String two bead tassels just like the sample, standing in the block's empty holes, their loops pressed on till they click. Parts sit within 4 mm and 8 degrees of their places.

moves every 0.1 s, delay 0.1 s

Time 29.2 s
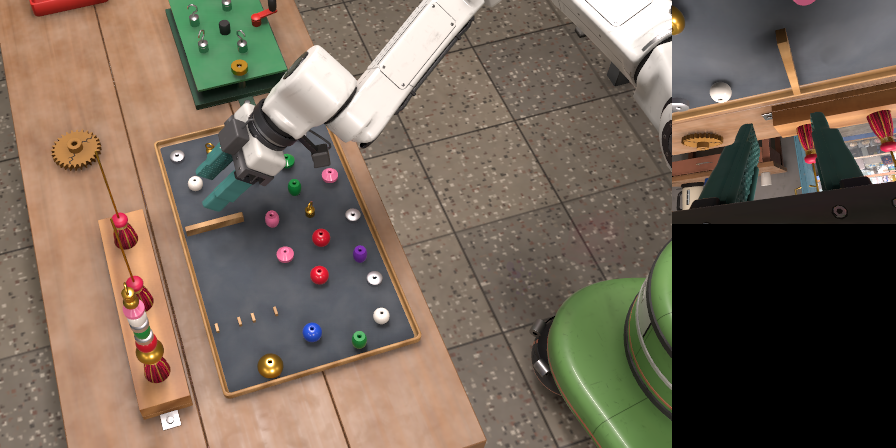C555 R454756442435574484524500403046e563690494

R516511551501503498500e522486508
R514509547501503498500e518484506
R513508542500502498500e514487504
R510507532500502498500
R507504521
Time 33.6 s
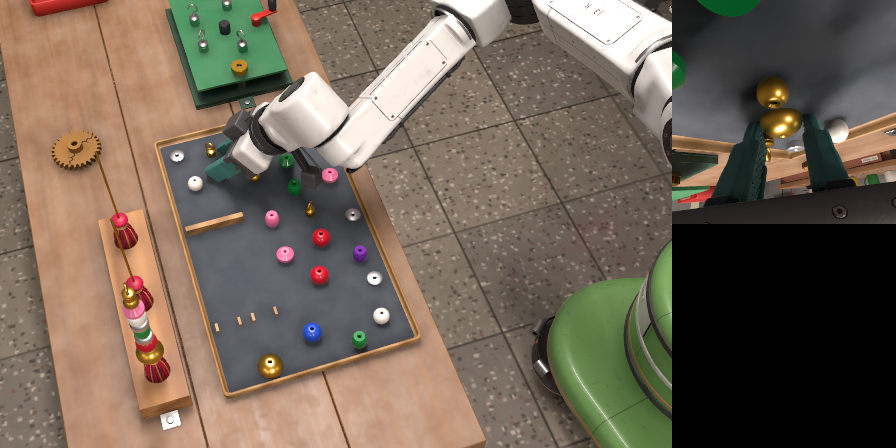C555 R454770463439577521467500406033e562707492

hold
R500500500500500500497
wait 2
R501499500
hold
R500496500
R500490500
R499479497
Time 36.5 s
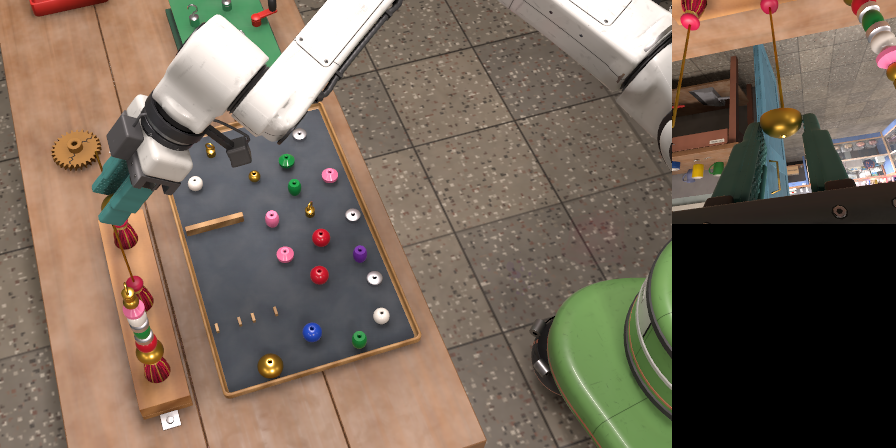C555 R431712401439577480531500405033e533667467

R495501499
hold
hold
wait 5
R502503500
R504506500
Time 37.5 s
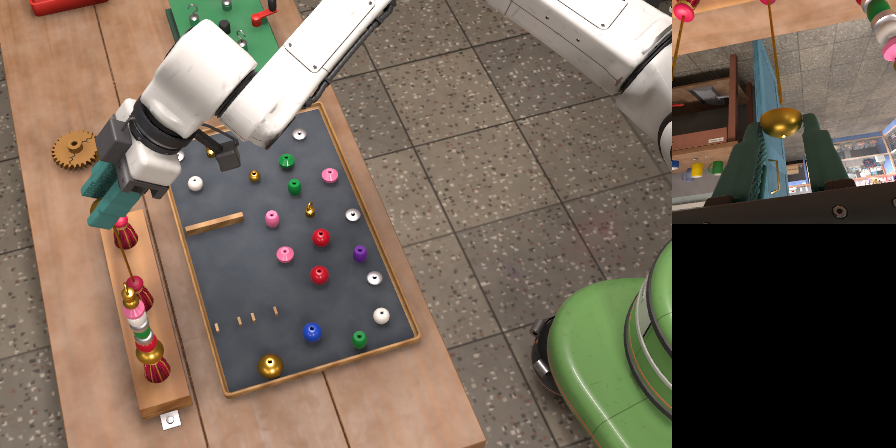C555 R430712401439577480531500405033e532667467

R503508500
R501508500
R500510500
R500514500
R500522500e498511501
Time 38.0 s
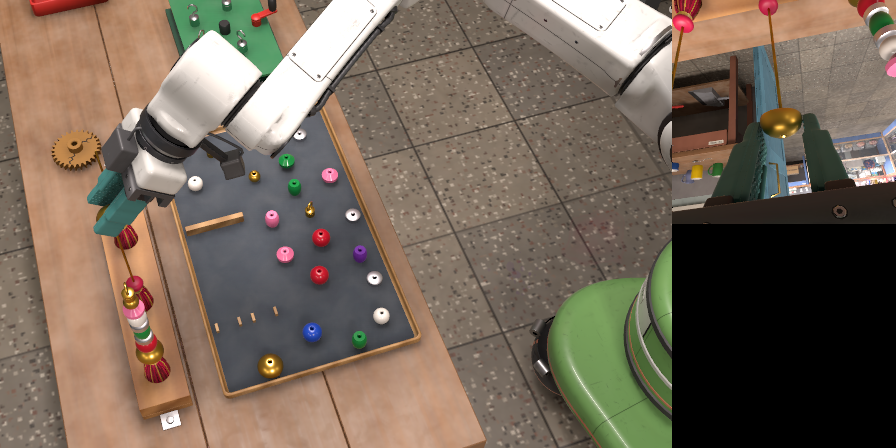C555 R431716401439577480531500405033e532670468

R500531500e497516501
R501537500e497523502
R501540500e497525501
R501540500
R500538500
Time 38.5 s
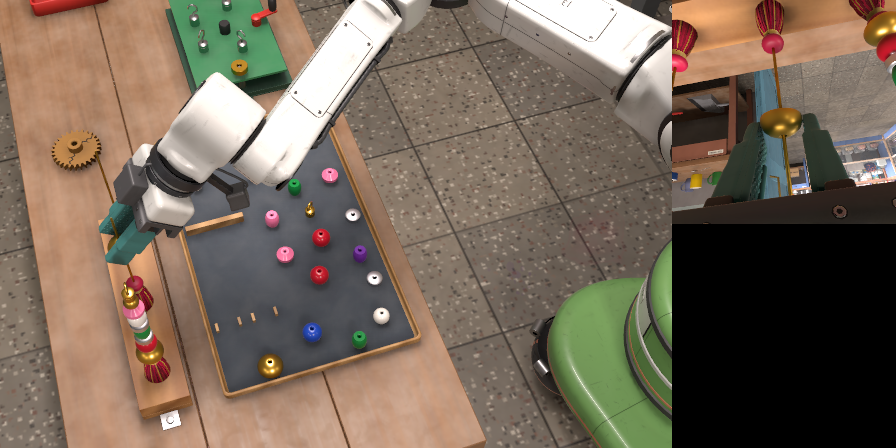C555 R431733401439577480531500405033e531680468

R500531500
R500524500
R500516500e498509500
R501510500500500500511
R500505500
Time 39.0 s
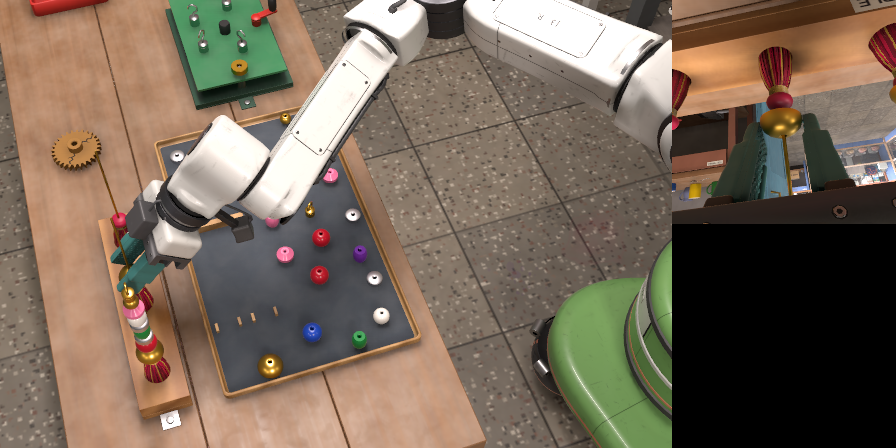C555 R431749401439577480531500405033e530691468

R500503500
R500500500
hold
hold
hold
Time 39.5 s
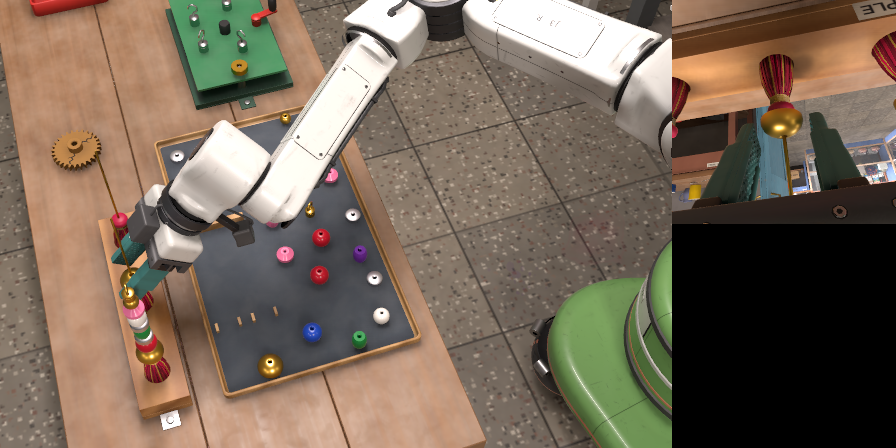C555 R431750401439577480531500405044e530692468

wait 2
R508498502
R516497505500500500494
R528498508
R538501510e522500524
R546505511e528503527
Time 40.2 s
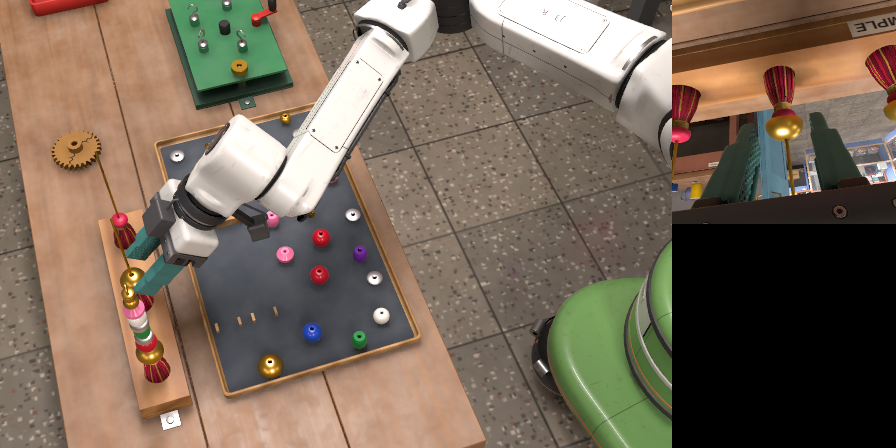C555 R437749403439577480531500405044e534692473

R550510511e531508527
R552514510
R553516510
R553515509e535516521
R552514509e536514519
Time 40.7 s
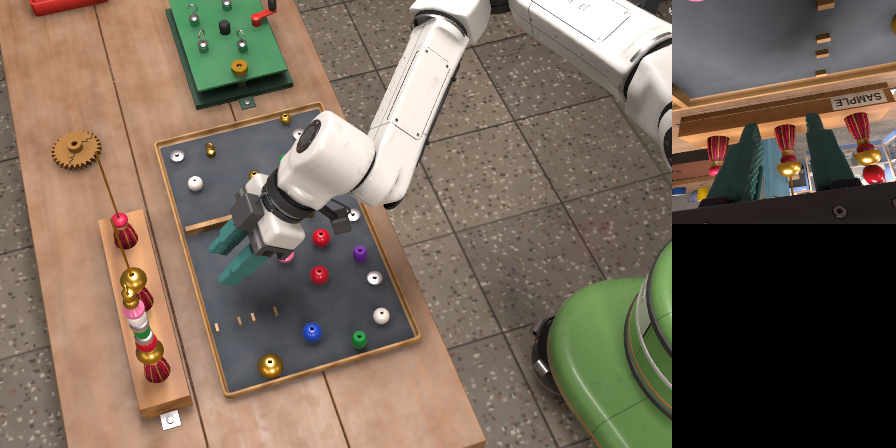C555 R464755408439576480531500405038e551698487

R549514509e536516516
R543512508e533514513
R531509506
R520506504
R510504501
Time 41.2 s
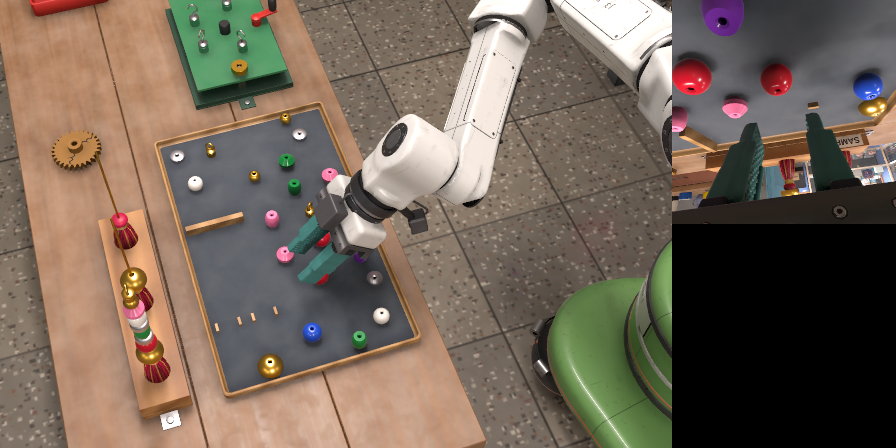C555 R487761413439576480531500405038e569705495

hold
R500500500
hold
R500501501
R500507501
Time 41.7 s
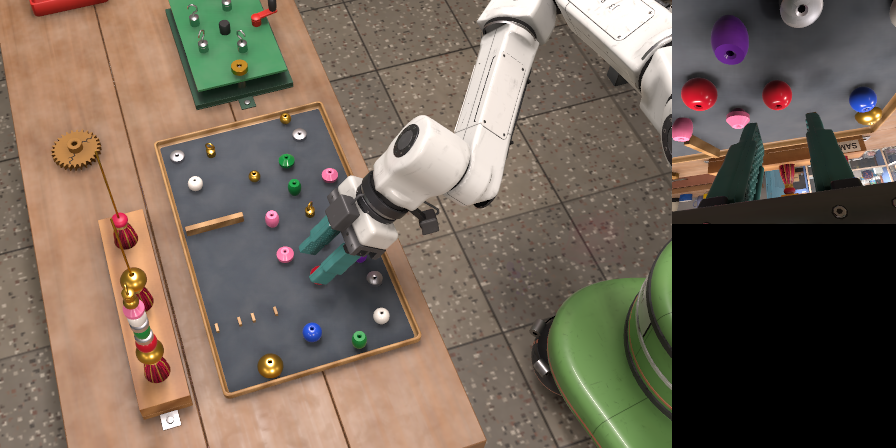C555 R490762413439577480531500405038e571706496

R499513501
R499516500
R500515499
R500511500
R500505500500501500484
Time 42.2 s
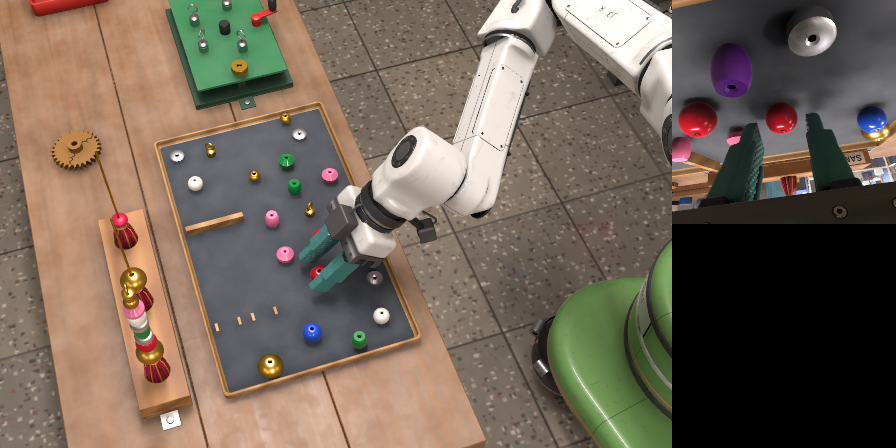C555 R489768413439577480531500405038e572712495

R501502500
hold
hold
R500500500
hold
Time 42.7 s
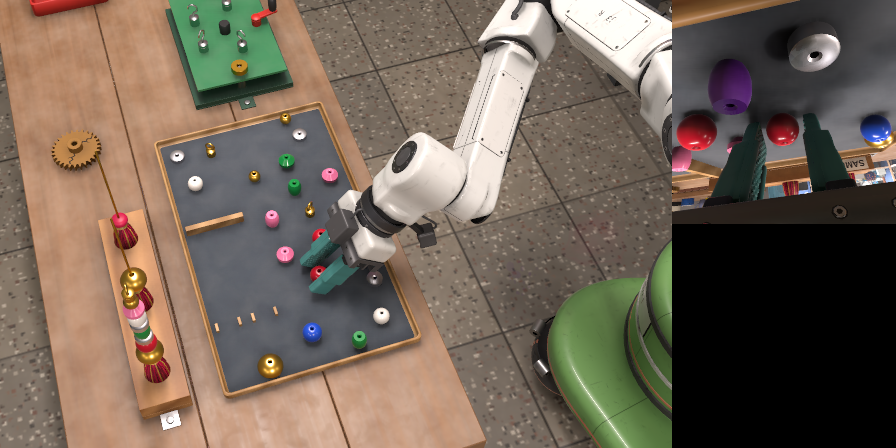C555 R490770413439577481530500405029e573714494

hold
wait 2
R500492500
R499483500e495482503
R495471499
R488463498
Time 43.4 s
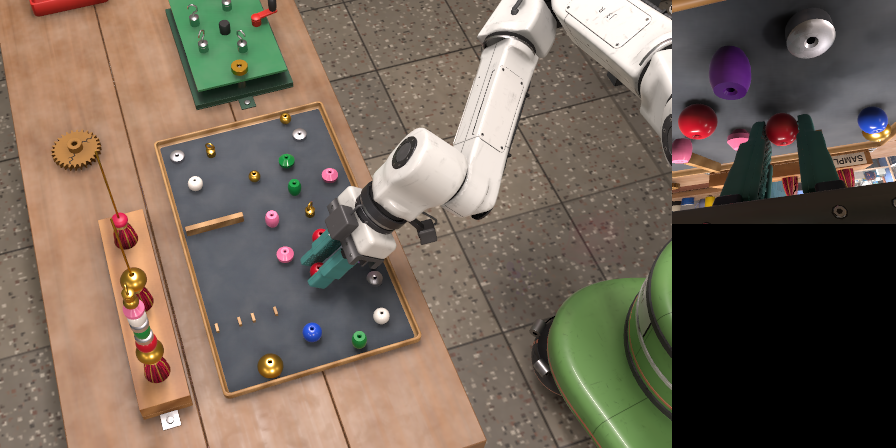C555 R489767413439577481530500405025e572710495

R478459496
R468459494e472459492
R463459493
R462459494
R462460494
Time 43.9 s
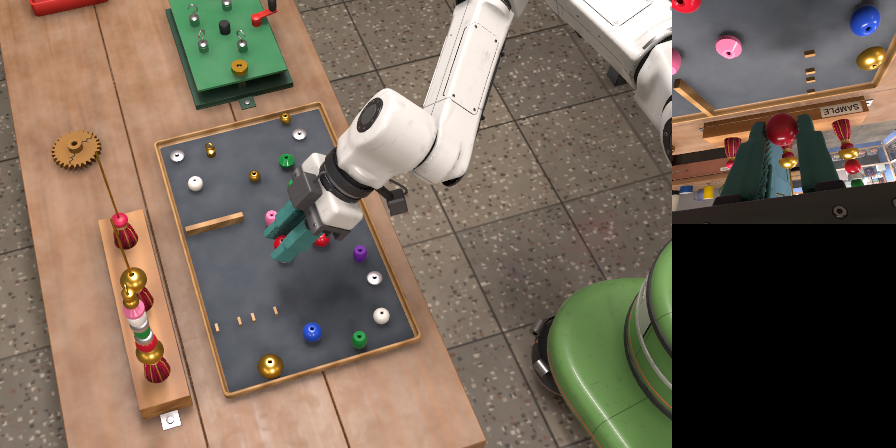C555 R476746411439577481530500405025e560691492

R463460494e478463483
R463460493
R463460493
R462461493
R462463493e481475478
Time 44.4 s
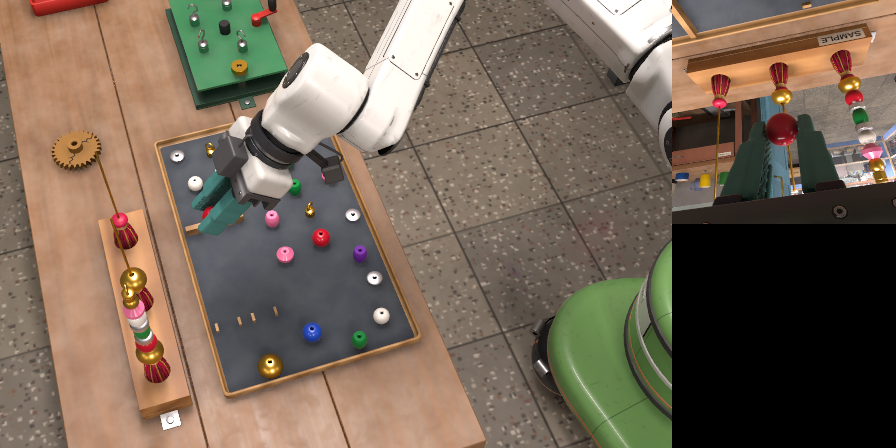C555 R456725407439577481531500405025e548673483

R464471493e481481478
R467480493500500500500e481490479
R470490493e482498481
R472495492e483501482
R477499493
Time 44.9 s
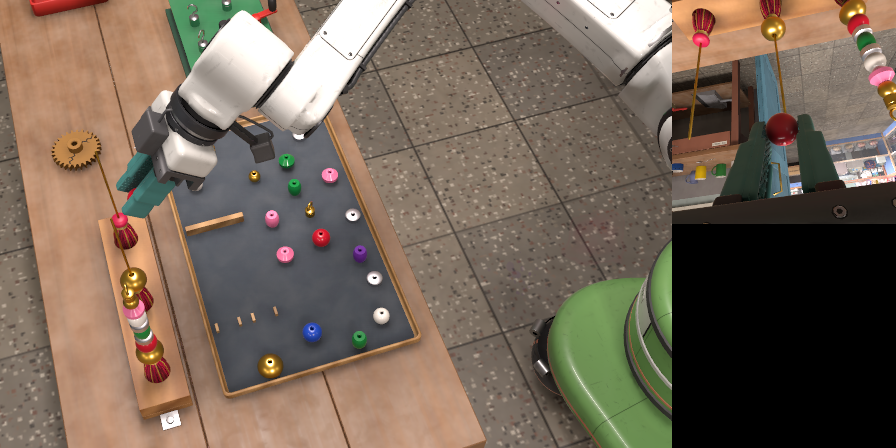C555 R438712403439577480531500405025e538665472

R483501495
R491501498
hold
hold
R502504499
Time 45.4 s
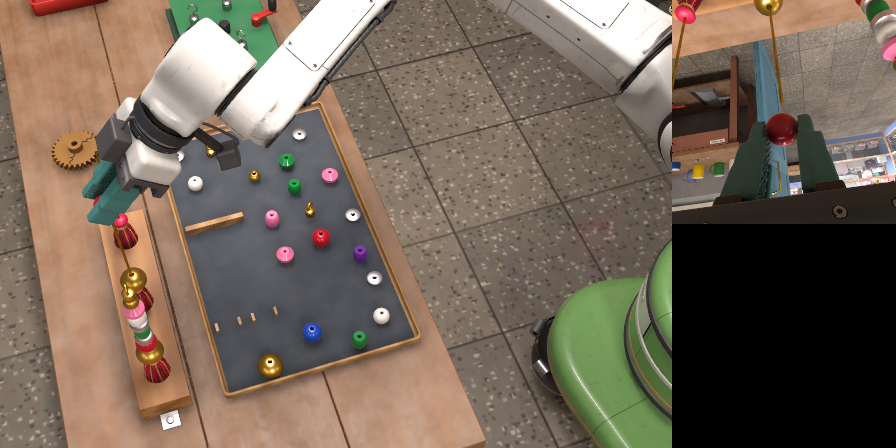C555 R430712401439577480531500405025e533666466

R502507498
R501508499
R501509500
R501514500
R500519500e499509502
